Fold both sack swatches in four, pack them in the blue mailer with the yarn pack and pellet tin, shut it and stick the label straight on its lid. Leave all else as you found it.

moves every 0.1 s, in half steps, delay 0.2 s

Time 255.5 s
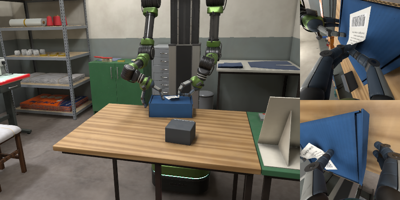C519 R505632616541591495410542511101t500448648i512566646m488566647e492569701 L543621615415550484550586509000t500505645i512497644m488492648e609575705

R509524502t500491499 L499498501497500500500t500492496
Rt500493499 L499496504489500498500
Rt500496499 L498496509477500495500
L496496513469500493500
L497496516464500492500
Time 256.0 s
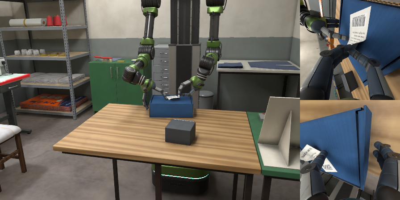C519 R506635616543590494410543511117t500432645i512566646m488566647e492569700 L543621616416551482550586507000t500505645i512497644m488492648e610575706

L497496516463500490500
Rt500502501 L497496516463500490500
Rt500503501 L497498516463500490500
Rt500504502 L497498516463500490500
Rt500505502 L497500516463500490500
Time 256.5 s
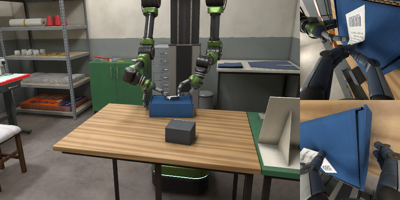C519 R506635616542590494410543511119t500430644i512566646m488566647e492569700 L542620618419551471556582487000t500505645i512497644m488492648e614575716

L497500516464500492500
Rt500506502 L499500513473500494500
hold
Rt500506502
Rt500507502
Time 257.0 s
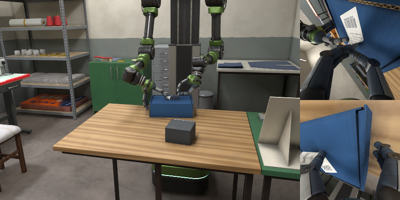C519 R507635616543590494410543511118t500430645i512566646m488566647e492569700 L542620620422548460561573469000t500505645i512497644m488492648e619573722

hold
Rt500508502
hold
R503510503 L500494500
R503512503t500508502 L500490500
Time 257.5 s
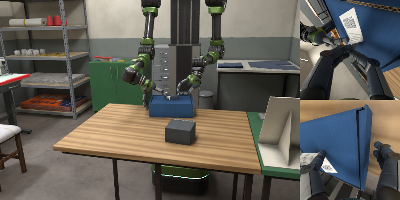C519 R507635616543590494410543511117t500431645i512566646m488566647e492569700 L542620620422547459561573468000t500505645i512497644m488493647e619573722

hold
Rt500509503
Lt500494498i500499501m500506498
Lt500496498i500498501m500503499
Rt500510503
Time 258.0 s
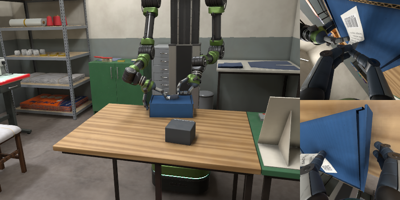C519 R507635615543590494411543511117t500431645i512566646m488566647e492569700 L542619620422547459561573468000t500505645i512497644m488496646e619573722

Rt500511503 Lt500496498
L501498501
L500494503
Rt500512503 L500492503
hold
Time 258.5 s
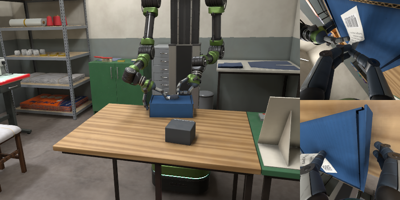C519 R507635615543590494411544510117t500431645i512566646m488566647e492569699 L542619620422547459561573468000t500504645i512496645m488496646e619573722

Rt500512504 L500498500
Rt500512504
Rt500513504 L500500500
hold
hold
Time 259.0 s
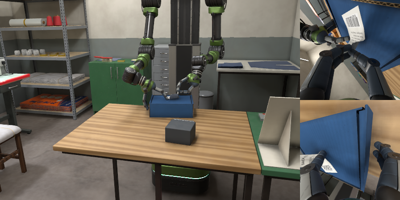C519 R507635615543590494411544510117t500432645i512566646m488566647e492569699 L541618620422547459561573468000t500504645i512496645m488496646e619573722

L501496501
Rt500513503 L501492501
hold
Rt500514503
hold
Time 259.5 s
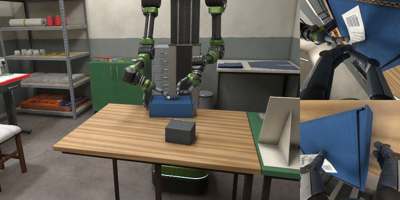C519 R507635615543590494411544510117t500432646i512566646m488566647e492569699 L542618620422547459561573468000t500504645i512496645m488496646e619573722

hold
hold
hold
hold
L497500500
Rt500514503
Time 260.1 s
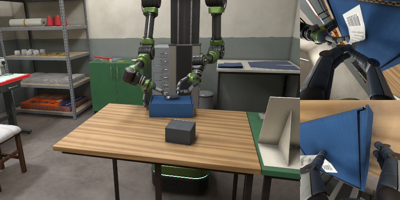C519 R507635615543590494411544510116t500433645i512566646m488566647e492569699 L542617620422547459561573468000t500504645i512496645m488496646e619573722

hold
hold
hold
L499492504
L498486509
L498478514
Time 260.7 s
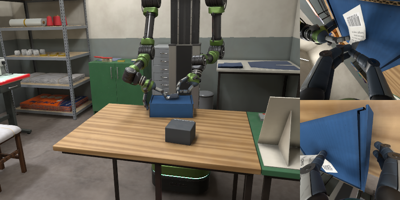C519 R507635615543590494411544510116t500433645i512566646m488566647e492569699 L541617620422547459561573468000t500504645i512496645m488496646e619573722

L495476517
L494478522
L493478523
L494484524
L495486523
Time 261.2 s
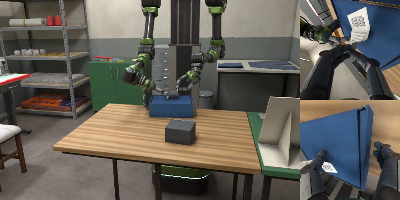C519 R507635615543590494411544510116t500433645i512566646m488566647e492569699 L540614623422547459561573468000t500504645i512496645m488496646e621573724

L495490517
hold
hold
hold
Rt500514503
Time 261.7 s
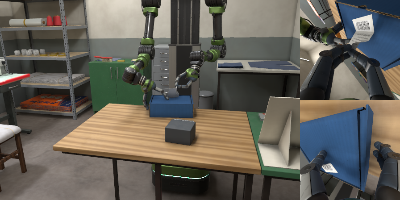C519 R507635615543590494411544510116t500433645i512566646m488566647e492569699 L540611626422547459561573468000t500504645i512496645m488496646e623573725

hold
hold
L500498500
L500494500
L500492500
L500490500
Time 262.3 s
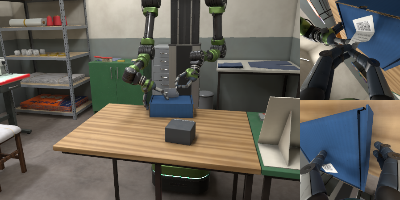C519 R507635615543590494411544510116t500433645i512566646m488566647e492569699 L540611626422547459561573468000t500504645i512496645m488496646e623573725

hold
hold
hold
hold
L500496503
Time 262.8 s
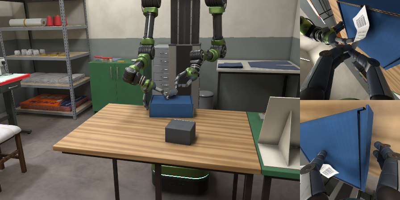C519 R507635615543590494411544510116t500433645i512566646m488566647e492569699 L540610626422547459561573468000t500504645i512496645m488496646e623573725

L500492503
hold
hold
L499498501
hold
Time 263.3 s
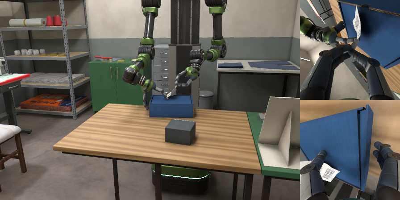C519 R507635615543590494411544510116t500433645i512566646m488566647e492569699 L540609627422547459561573468000t500504645i512495645m488496646e623573725

hold
hold
L500496503
L500492503
hold
Rt500514504
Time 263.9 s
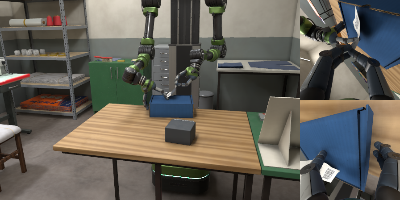C519 R507635615543590494411544510116t500433645i512566646m488566647e492569699 L539609627422547459560573468000t500504645i512495645m488496646e623572725

hold
hold
R504498501503498508500
R506484497503496508500t500515503
R493472493
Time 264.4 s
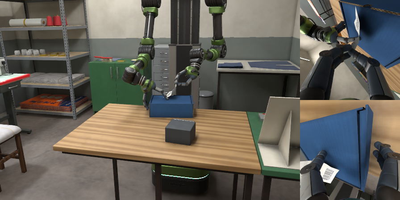C519 R507635615543590494411544510116t500432646i512566646m488566647e492569699 L539608627422547459561573468000t500504645i512495645m488496646e623572725

R473460491
R456436492500498508500t500507501
R450412495501500511500t500497499
R457394499501500517500t500489498
R468394503501500520500t500488497 L500498503
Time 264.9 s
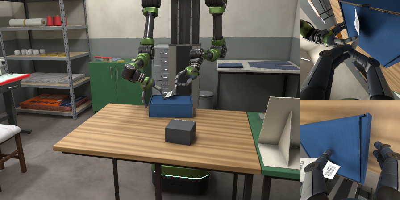C519 R504630614541591496409541509102t500446648i512566646m488566647e491569699 L539608627422547459561573468000t500504645i512495645m488496646e623573725

R482420505502500515500t500491498
R492452503502500510500
hold
hold
hold
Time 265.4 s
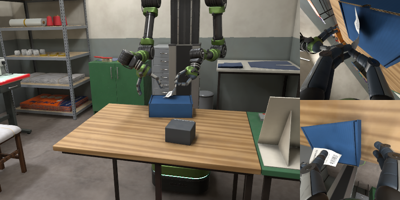C519 R498612614531595497405531510115t500434646i512566646m488566647e491569699 L539608627422547459560573468000t500504645i512495645m488496646e623572725

hold
hold
hold
L502500504
hold
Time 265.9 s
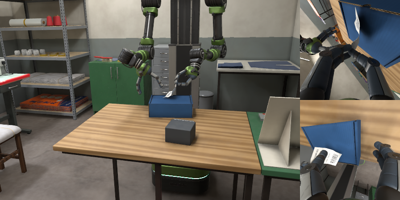C519 R498612614531595497405531510115t500434646i512566646m488566647e491569699 L539608627422547459561573468000t500504645i512495645m488496646e623572725

hold
hold
L501490501
L501484499
L501476499
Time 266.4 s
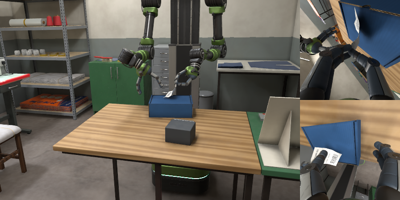C519 R497612614531595497405531510115t500434646i512566646m488566647e491569699 L539608627422547459561573468000t500504645i512495645m488496646e623572725

L500474497
L500472497
L500474497
hold
L500488500
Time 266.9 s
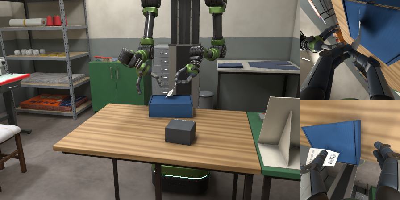C519 R498612614531595497405531510115t500434646i512566646m488566647e491569699 L539603626422547459561573468000t500504645i512495645m488496646e623573724

hold
hold
hold
L504502498500506500500
L510504492501512501500
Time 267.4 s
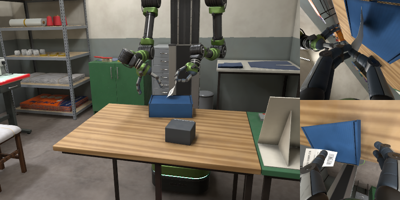C519 R498612614531595497405531510115t500434646i512566646m488566647e491569699 L539602626422547459561573468000t500504645i512495645m488496646e622573724

L512506487504520501500
L513508482506524503500
L513510480509528502500
L512512478509528502500
L510512474509530502500
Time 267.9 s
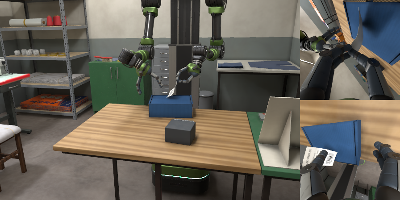C519 R498612614531595497405531510115t500434646i512566646m488566647e491569699 L541603624418547468557574464000t500504645i512495645m488496646e620573723

L507512474509532502500
L506512470510534501500
L503512470510536501500
L500512467510538498500
L497512468510538498500
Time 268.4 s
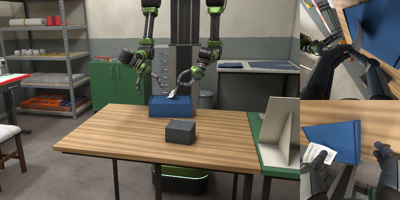C519 R497612614531595497405531510115t500434646i512566646m488566647e491569699 L542606619413547489547577458000t500504645i512495645m488496646e613575715

L491512468510536498500
L489512468510536498500
L486512471510536498500
L483510471510536498500
L480510474508534497500
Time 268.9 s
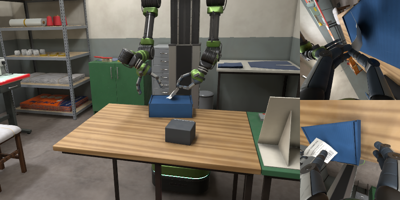C519 R498612614531595497405531510115t500434646i512566646m488566647e491569699 L541609614413548514537580453000t500504645i512495645m488496646e607575699

L479510476508532497500
L479510478507530495500
L479510481507528495500
L479508484507526495500
L480508487506522497500
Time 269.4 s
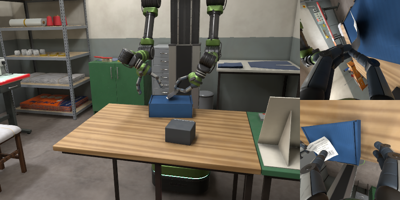C519 R498612614531595497405531510115t500434646i512566646m488566647e491569699 L537611609420548535527583451000t500504645i512495645m488496646e602572682

L485504492503516497500
L493502496
hold
hold
hold
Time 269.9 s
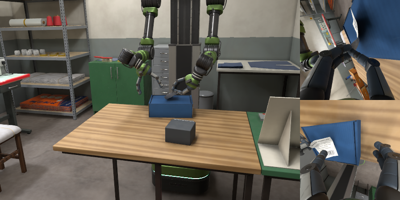C519 R497612614531595497405531510115t500434646i512566646m488566647e491569699 L534612607426548546523583450000t500504645i512495645m488496646e599568672

L503500500504492498500
L503504497510486498500
L505508494515476495500
L507512493520470493500
L508514491525464490500
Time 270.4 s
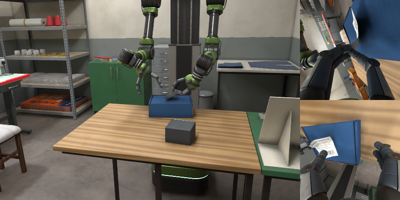C519 R497612614531595497405531510115t500434646i512566646m488566647e491569699 L534613606424548545525585453000t500504645i512495645m488496646e599568672

L508516491531462487500
L508518491535460486500
L507518490536462481500
L505518491536468481500
L504514493532474483500
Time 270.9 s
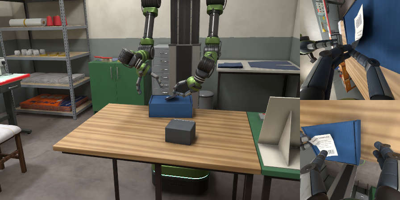C519 R498612614531595497405531510115t500434646i512566646m488566647e491569699 L535616604418546533542589480000t500504645i512495645m488496646e599568671

L501510496522482488500
hold
hold
hold
hold
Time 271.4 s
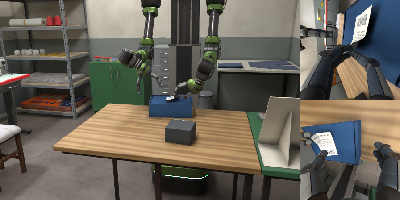C519 R497612614531595497405531510115t500434646i512566646m488566647e491569699 L536618603418548530550587498000t500504645i512495645m488496646e598566668

L501502499511494491500
L501508496519486482500
L500512494527484479500
L500514494530484479500
L498512493529488480500
L500512494526492483500
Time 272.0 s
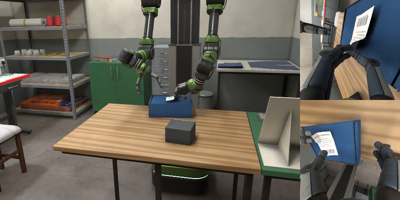C519 R498612614531595497405531510115t500434646i512566646m488566647e491569699 L536620602420552530557582510000t500504645i512495645m488496646e596564664

L500508497519494488500
hold
hold
hold
hold
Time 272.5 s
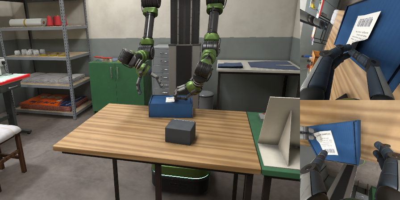C519 R497612614531595497405531510115t500434646i512566646m488566647e491569699 L536622601423554534563574524000t500504645i512495645m488496646e594560658

R508504497501500511500 L500502500506500497500
R514510491501500523500 L497506497508500494500
R525516485503498535500 L498508496512500492500
R532522480503498544500 L498506496512498492500
R536528476504498549500 L500506497512498492500
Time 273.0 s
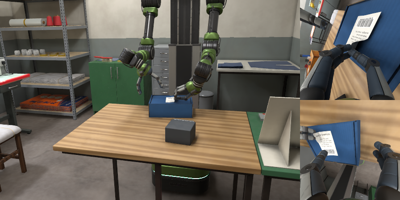C519 R498613613525597498404525510115t500434646i512566646m488566647e493569699 L535623600424555535564572527000t500504645i512495645m488496646e593558655

R538536476505500551500 L499504499510498492500
R537544477503500544500 L500502500507500495500
R532548480502500534500 Lt500496499i500501500m500504499
R525544485 Lt500495498i500502500m500504498
R515536489499500510500 Li500503499m500505498
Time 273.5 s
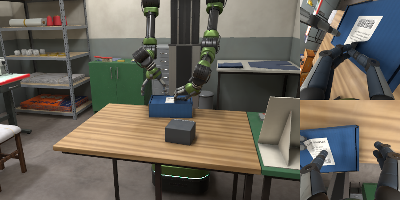C519 R504620609494600501401494509115t500433646i512566646m488566647e499568695 L535624600426555538567567532000t500504644i512495645m488496646e591554651

R510522495 Lt500494497m500506498
R504512501 Lt500493496i500504498m500506497
R503510514t500499500 Li500504498m500507497
R503510527 Lt500495497i500503499m500505497
R503508544 Lt500500501i500499501m500501500
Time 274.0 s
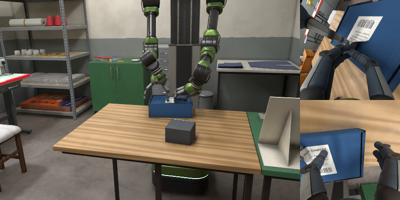C519 R507624607489599501401489509114t500434646i512566646m488566647e500567694 L535624600426555539567567532000t500502644i512495645m488496646e591554650

R506508556 Lt500500501
R506508565 Lt500500499m500501500
R505506566 Lt500499499
R505506566
R505506566t500503501
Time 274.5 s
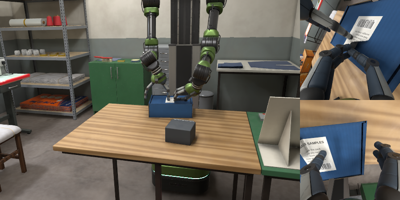C519 R508625614489599500401489510118t500431645i512566646m488566647e501571703 L535624600426555539567567532000t500504645i512494646m488495647e591554650

R506506562 Lm500502499
R507506558t500504501
R516506545
R526506531t500504501
R533506514
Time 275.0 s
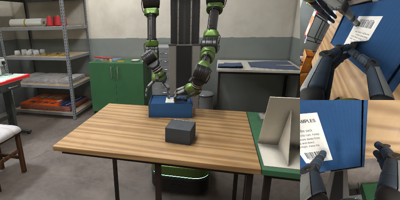C519 R509625625489599500401489510117t500431645i512566646m488566647e501573714 L535624600426555539567567532000t500504645i512494646m488496646e591554650

R534506501
R525506485
R513508468
R502508453t500497499
R494508444t500497499
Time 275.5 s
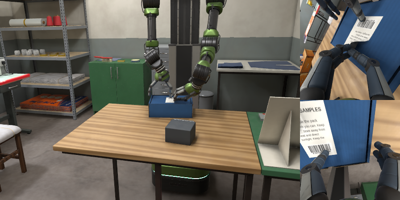C519 R514625626490599500401490509112t500437646i512566646m488566647e502573713 L535624600426555539567567532000t500504645i512494646m488496646e591554650

R491508438t500498500
R490506437
R490506442
R492506452
R494510468t500505502
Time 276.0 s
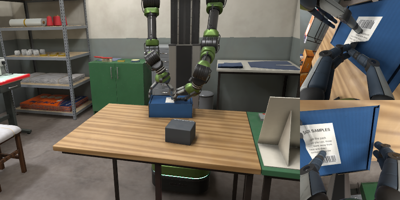C519 R513625615490600501401490508119t500429644i512566646m488566647e502570701 L535624600426555539567567532000t500504645i512494646m488496646e591554650

R496512483t500506502
Rt500507503
R497512497t500508503
Rt500508503
Rt500509503
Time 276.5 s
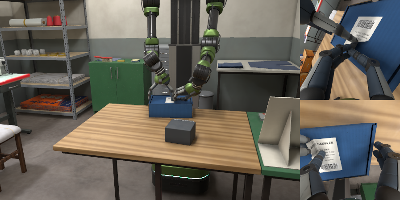C519 R513625610491600501401491508119t500429644i512566646m488566647e502569697 L535624600426555539567567532000t500504645i512494646m488496646e591554650

Rt500509503
Rt500510503
Rt500510503
Rt500511503
hold
Rt500511503 L499500499
Rt500512503
hold
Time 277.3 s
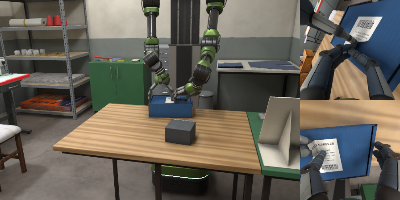C519 R513625609492600500401492508118t500431645i512566646m488566647e502568697 L535624600426555539567567532000t500504645i512494646m488496646e591554650

hold
Rt500512503
Rt500512503
Rt500513503
Lt500499500i500499500m500501499
L501498501t500505501i500496501m500496500
Rt500513503 L501496501t500510501i500492501m500491500
L501494501t500512501i500492501m500490501
L501492501
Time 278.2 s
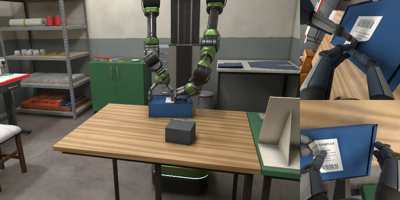C519 R513625609492600500401492508116t500432645i512566646m488566647e502568697 L535624599426555539567567532000t500506645i512493646m488494646e591554650

Rt500513503 L504488501m500496500
L506486500i500498500m500498500
L507484501i500499500
L510484501
Rt500513503 L511482499
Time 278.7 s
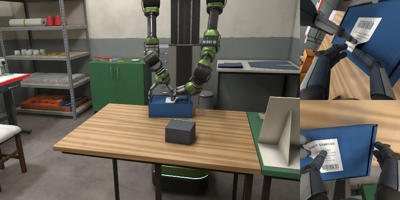C519 R513625609492600500401492508116t500432645i512566646m488566647e502568697 L536622599426555539567567532013t500516646i512486647m488486647e591555651

L510486501
L507490501
hold
hold
hold
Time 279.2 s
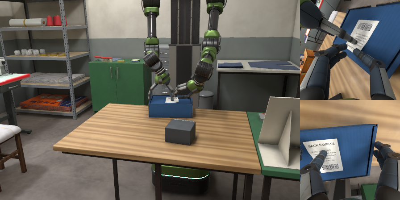C519 R513625609492600500401492508116t500433645i512566646m488566647e502568697 L538619599426555539567567532014t500516646i512485647m488485647e592556652

hold
R493510502 L507496504493500502500t500508500i500492500m500492500
R496506499 L516494509486500503500t500516500i500484500m500483500
R502506489t500513503 L529490516475498507500t500517500i500483500m500483500
R510506480 L538486521468498509500
